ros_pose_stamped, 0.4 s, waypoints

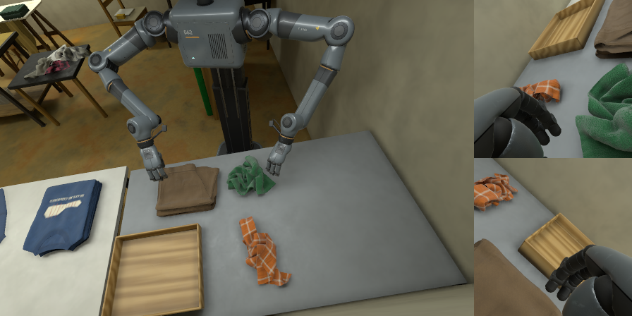R 577 -158 207, -1 0 -100, 91 42 -1, 44, tips 17 16 124, 26 77 125, 6 78 124, -15 77 121. L 455 326 146, 3 0 -100, -93 36 -3, 38, tips 17 -20 124, 26 -74 124, 6 -74 124, -15 -74 121. Base. Camera 982 339 999, -53 -19 -82, -18 98 -10
right_pose: {position: {x: 0.5765, y: -0.1579, z: 0.2069}, orientation: {x: -0.540, y: -0.841, z: 0.004, w: 0.002}}
right_gripper: {position: 0.0444}
right_thumb: {thumb_x: 0.0169, thumb_y: 0.0164, thumb_z: 0.1236}
right_index: {index_x: 0.0263, index_y: 0.0770, index_z: 0.1246}
right_middle: {middle_x: 0.0056, middle_y: 0.0776, middle_z: 0.1245}
right_ring: {ring_x: -0.0153, ring_y: 0.0773, ring_z: 0.1211}
left_pose: {position: {x: 0.4554, y: 0.3256, z: 0.1461}, orientation: {x: -0.564, y: 0.825, z: -0.007, w: 0.015}}
left_gripper: {position: 0.0376}
left_thumb: {thumb_x: 0.0169, thumb_y: -0.0196, thumb_z: 0.1236}
left_index: {index_x: 0.0260, index_y: -0.0738, index_z: 0.1243}
left_middle: {middle_x: 0.0056, middle_y: -0.0737, middle_z: 0.1243}
left_ring: {ring_x: -0.0150, ring_y: -0.0740, ring_z: 0.1213}
base: {forward: 0.0000, left: 0.0000, turn_left: 0.000}

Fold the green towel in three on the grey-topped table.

right_pose: {position: {x: 0.5764, y: -0.1578, z: 0.2069}, orientation: {x: -0.540, y: -0.841, z: 0.004, w: 0.002}}
right_gripper: {position: 0.0448}
right_thumb: {thumb_x: 0.0168, thumb_y: 0.0166, thumb_z: 0.1236}
right_index: {index_x: 0.0261, index_y: 0.0767, index_z: 0.1250}
right_middle: {middle_x: 0.0056, middle_y: 0.0783, middle_z: 0.1243}
right_ring: {ring_x: -0.0149, ring_y: 0.0767, ring_z: 0.1212}
left_pose: {position: {x: 0.4572, y: 0.3366, z: 0.0879}, orientation: {x: -0.453, y: 0.891, z: -0.007, w: 0.013}}
left_gripper: {position: 0.0373}
left_thumb: {thumb_x: 0.0172, thumb_y: -0.0199, thumb_z: 0.1229}
left_index: {index_x: 0.0258, index_y: -0.0740, index_z: 0.1243}
left_middle: {middle_x: 0.0056, middle_y: -0.0737, middle_z: 0.1244}
left_ring: {ring_x: -0.0153, ring_y: -0.0738, ring_z: 0.1213}
